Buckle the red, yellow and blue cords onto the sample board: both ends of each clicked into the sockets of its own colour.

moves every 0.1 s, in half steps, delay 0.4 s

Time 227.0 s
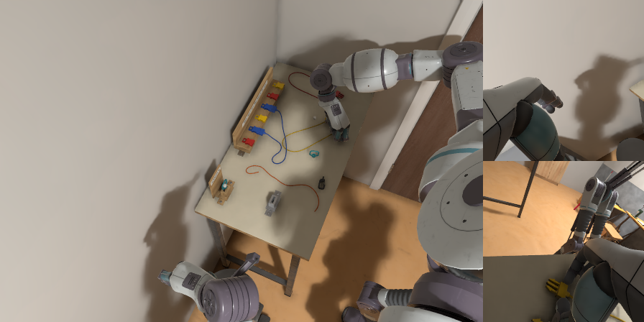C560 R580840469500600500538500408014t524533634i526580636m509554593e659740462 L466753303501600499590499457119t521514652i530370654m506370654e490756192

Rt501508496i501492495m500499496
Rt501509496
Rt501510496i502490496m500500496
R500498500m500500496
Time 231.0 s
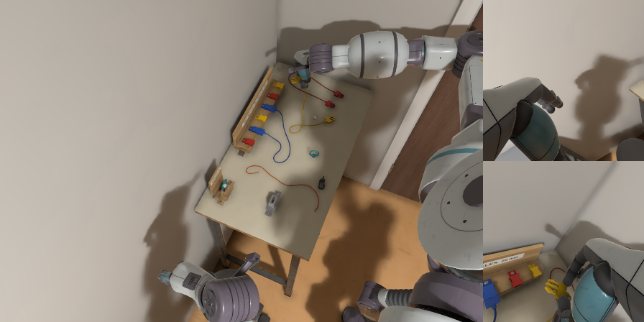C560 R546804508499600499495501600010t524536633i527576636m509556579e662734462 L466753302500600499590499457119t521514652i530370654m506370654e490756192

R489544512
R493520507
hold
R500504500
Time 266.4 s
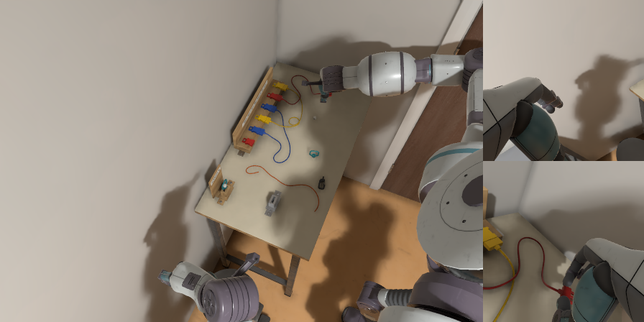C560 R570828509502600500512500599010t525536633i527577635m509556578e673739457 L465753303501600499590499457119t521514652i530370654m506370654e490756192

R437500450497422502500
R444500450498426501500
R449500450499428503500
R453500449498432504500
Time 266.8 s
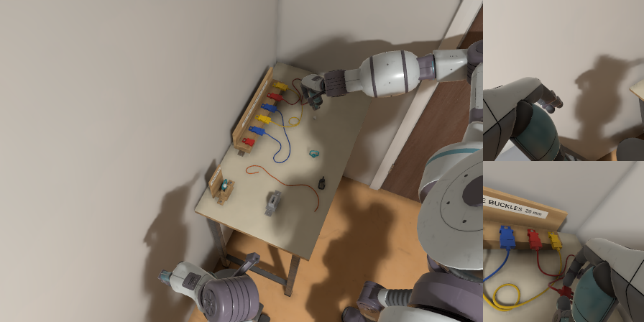C560 R555828499502600501454500589010t525536633i527577635m509556578e674733458 L466753302501600499590499457119t521514652i530370654m506370654e490756192

R458500449497436502500
R459500448498436501500
R462500444498434501500
R463502443498434501500
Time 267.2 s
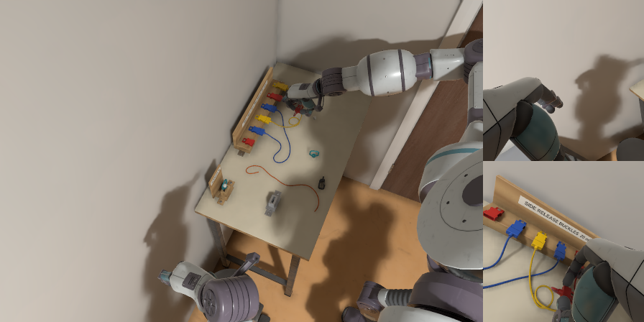C560 R543828488502600501414501551010t525536633i527577635m509556578e671734459 L466753303501600499590499457119t521514652i530370654m506370654e490756192

R462502437498430501500
R461500432497424499500
R457500430497420499500
R453504430497420499500
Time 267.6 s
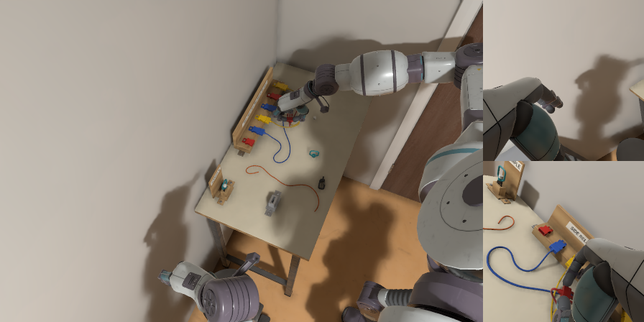C560 R534828477501600501400501505010t525536633i527577635m509556578e666740459 L466753303500600499590499457119t521514652i530370654m506370654e490756192

R448510434497422499500
R443514441499426498500
R444520460499442498500
R448520481499462498500
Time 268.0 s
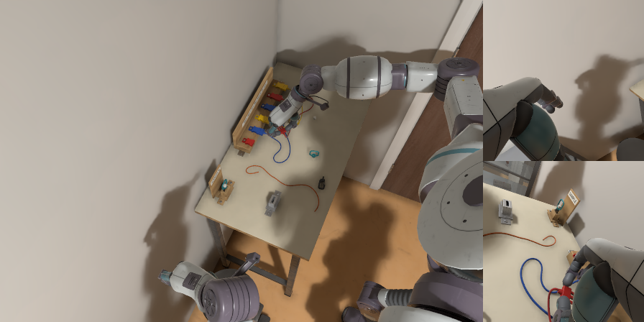C560 R526828463500600501412501452010t525536633i527577635m509556578e655754458 L466753303500600499590499457119t521514652i530370654m506370654e490756192

R462514496499480498500
R477506501
R489502502
hold
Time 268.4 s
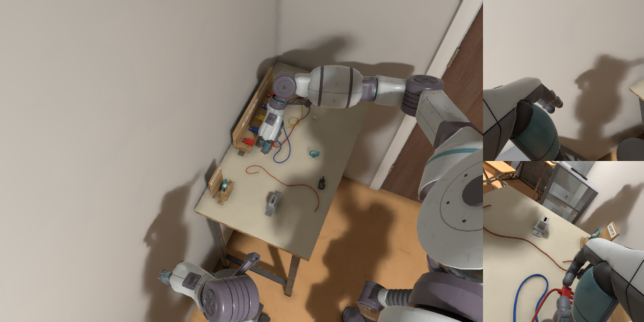C560 R516830452500600500444500417010t525536633i527577635m509556578e633767455 L466753303500600499590499457119t521514652i530370654m506370654e490756192

hold
hold
hold
R498498501500502500500
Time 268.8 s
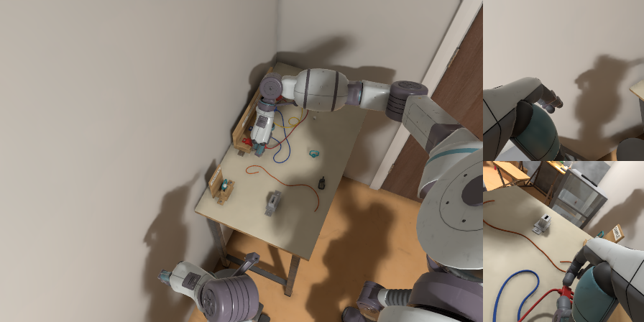C560 R509833451500600499455500411010t525536633i527577635m509556578e624770454 L465753303500600499590499457119t521514652i530370654m506370654e490756192

R496496500
R494494502500504500500
R496496500
R496500500
R494502499
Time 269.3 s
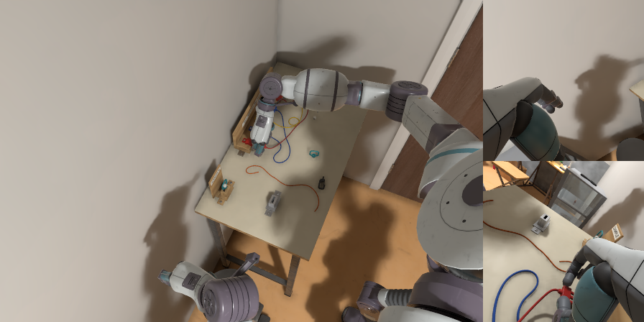C560 R509833451501600500454500411010t525536633i527577635m509556578e624770454 L465753303501600499590499457119t521514652i530370654m506370654e490756192

R493504500
R493504500
R494504499
R496502500
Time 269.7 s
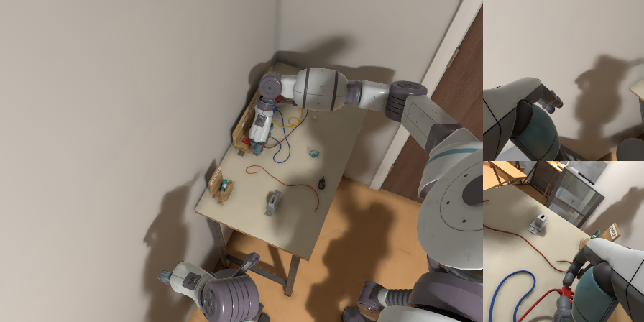C560 R508832451501600500453500412010t525536633i527577635m509556578e623770454 L466753303501600499590499457119t521514652i530370654m506370654e490756192

R495500503
R493498504
R492498505
R492498505
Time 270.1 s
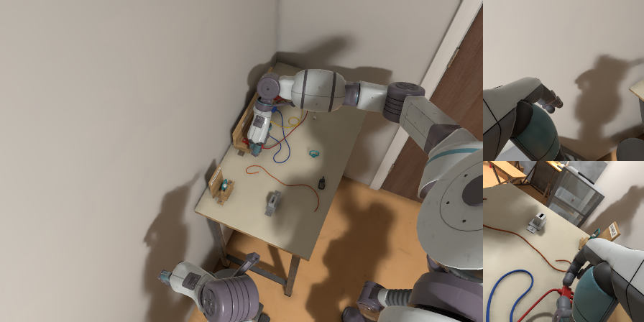C560 R506833451501600499453500412010t525536633i527577635m509556578e622771453 L465753303501600499590499457119t521514652i530370654m506370654e490756192

R492498505
R491500504
R491500504
R491500504
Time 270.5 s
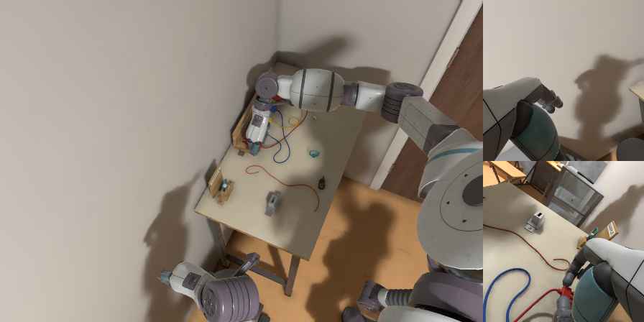C560 R505833452501600500453500412010t525536633i527577635m509556578e620771453 L466753303501600499590499457119t521514652i530370654m506370654e490756192

R489500505
R491500504
hold
hold
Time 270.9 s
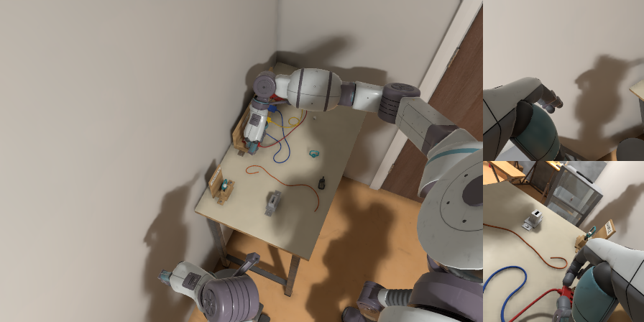C560 R503832453501600500453500412010t525536633i527577635m509556578e618771453 L466753303500600499590499457119t521514652i530370654m506370654e490756192

R497500502t500513495i502487494m500499501
R493500504t501523489i504479488m500499502
R489500505t503531483i506471481
R484500508t503532482i507471480
R480500510t503533482i507470480m500500499
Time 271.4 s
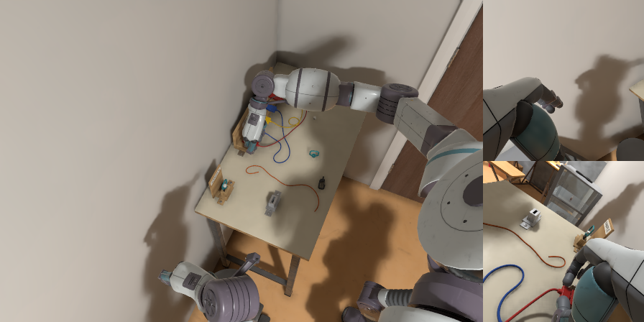C560 R502833453501600500453500412010t525536633i527576635m509556578e616772452 L466753303500600499590499457119t521514652i530370654m506370654e490756192

R475500513t503533481
R475502513
R474502514
hold
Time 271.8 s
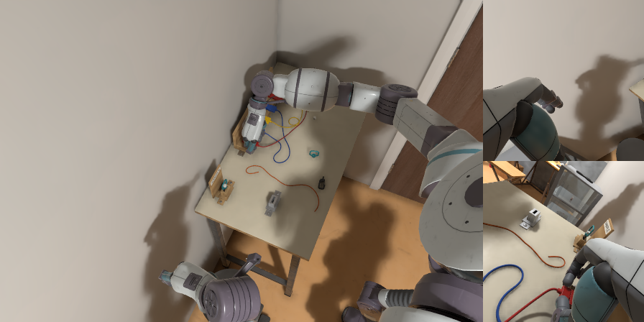C560 R501832453501600500453500412010t527536634i527576635m509555580e615772452 L466753302500600499590499457119t521514652i530370654m506370654e490756192

hold
hold
R488504508t498518492i503483492e499494503
R497504502t499500500i500499500
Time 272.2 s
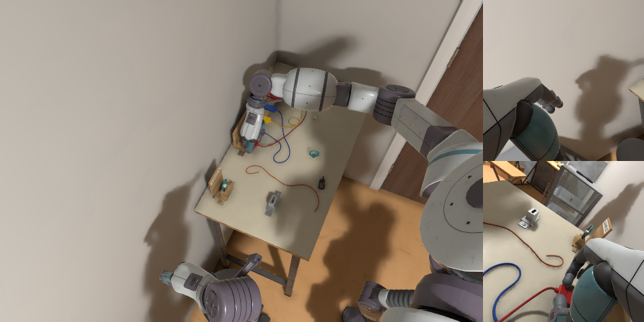C560 R500832454501600500454500411009t531535634i527576635m509555579e613772452 L466753302500600500590500457119t521514652i530370654m506370654e490756192

R504504500t499499500i499500500
R511504495i499501500
R513496494t500499500i499502500
R518484491t501498500i500502500
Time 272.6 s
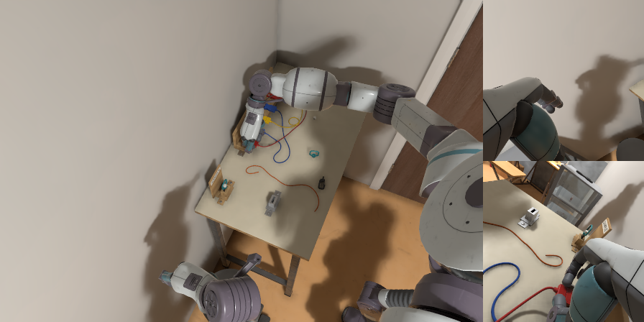C560 R500832454500600500454500411009t532536634i528575636m509555579e613771452 L466753302500600499590500457119t521514652i530370654m506370654e490756192

R535464477t501495500i500506500m500500501
R555448460t497493500i499509500m500499506
R565442435t495492501i498511500m500498509
R565448416t494492502i498511500m500499509
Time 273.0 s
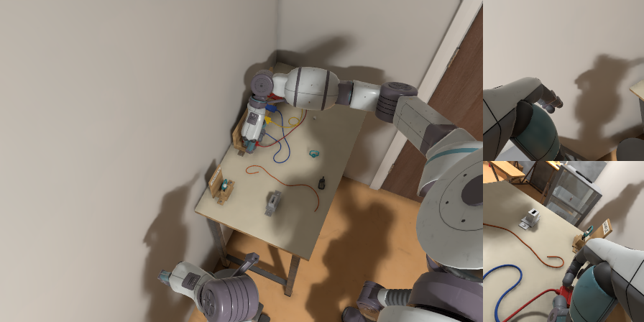C560 R502831453501600500453500412012t531534634i527577636m509555579e616771453 L465753303501600499590499457119t521514652i530370654m506370654e490756192

R551460417t493491508i497511506m500500507e561472511
R536472430498500501500t494491513i497510511m500501505
R521484451t497491515i497511516
R512494471t500491511i499506512
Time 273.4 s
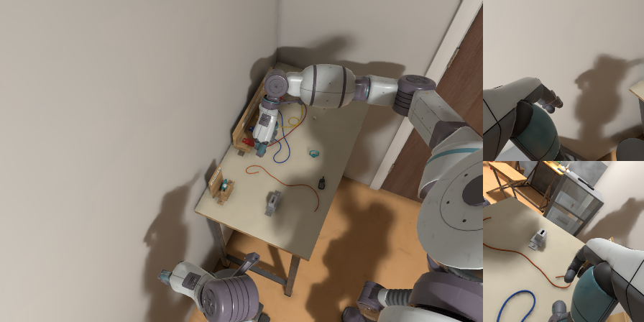C560 R513821442500600501453501412024t528526635i526587636m509553586e629766456 L466753303501600499590499457119t521514652i530370654m506370654e490756192

R506498487t501495505i499505507
Rm500500501
hold
Rt499500500
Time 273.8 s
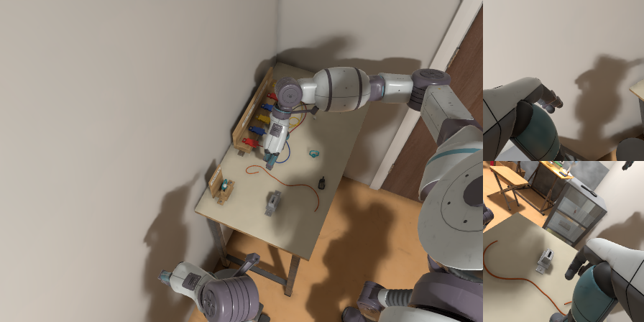C560 R520815429499600501453500412044t521514650i522602650m509554592e639762457 L466753302501600499590499457119t521514652i530370654m506370654e490756192

hold
hold
hold
hold
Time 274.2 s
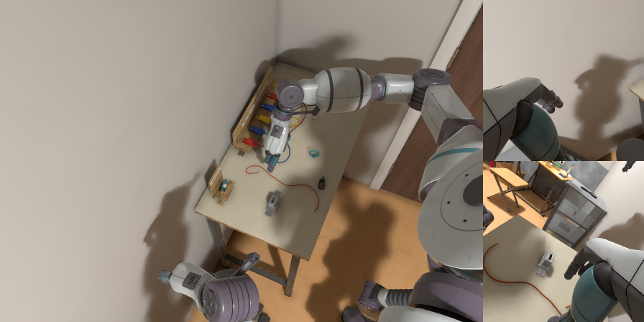C560 R521815428500600500453500412049t522511653i521605655m509554593e640762457 L466753303501600499590499457119t521514652i530370654m506370654e490756192

hold
hold
hold
hold
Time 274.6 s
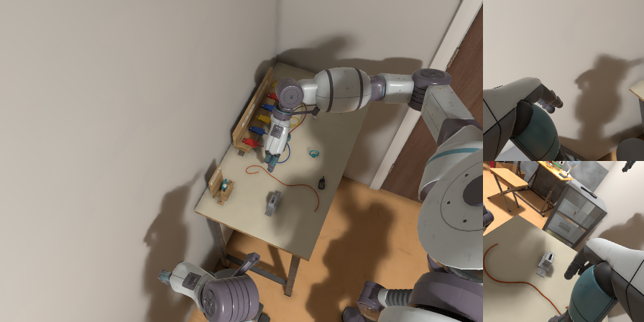C560 R521815428500600500453500412049t521511653i521605655m509554593e640762457 L466753303501600499590499457119t521514652i530370654m506370654e490756192

hold
hold
hold
hold
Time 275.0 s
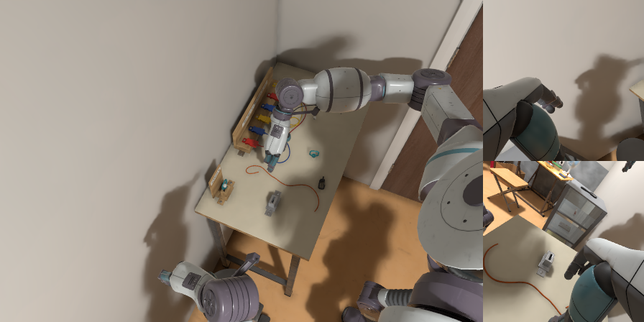C560 R521815428500600500453500412049t521511653i521605655m509554593e640762457 L466753303501600499590499457119t521514652i530370654m506370654e490756192

done
